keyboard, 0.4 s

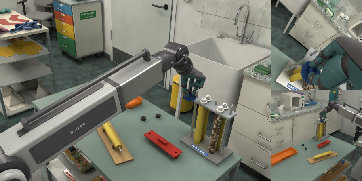R 229 546 958, 4 100 -4, 76 -1 64, 9, tips 15 34 122, 24 57 122, 6 60 123, -8 28 64, -17 31 56. Base. Camera 818, 1 49 87, 100 -2 0

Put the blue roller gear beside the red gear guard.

> a68 f59 w27 x9 thumb 0 1 -1 index 0 -1 -1
